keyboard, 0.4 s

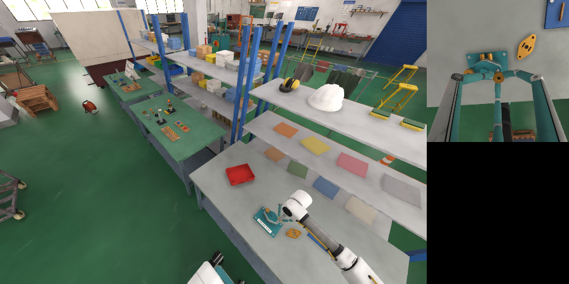R 421 987 291, 0 100 0, 12 0 -99, 22, tips 0 -16 198, 16 10 199, -15 9 199. Base. Camera 1986, 0 71 71, 100 0 0

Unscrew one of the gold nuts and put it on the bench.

> d12 f22 s46 k1 e36 x15 thumb 0 -1 0 index 3 1 1 middle -3 2 1
